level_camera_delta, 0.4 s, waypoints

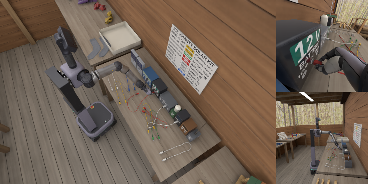R 171 1490 892, 59 76 27, 42 0 -91, 2, tips 14 29 104, 13 50 105, 6 38 52, -9 36 47. Base. Camera 2340, 1 86 52, 100 -1 0

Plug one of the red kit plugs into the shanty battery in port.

R511499508500500499498t503522491i505476489r500500500 B500500500
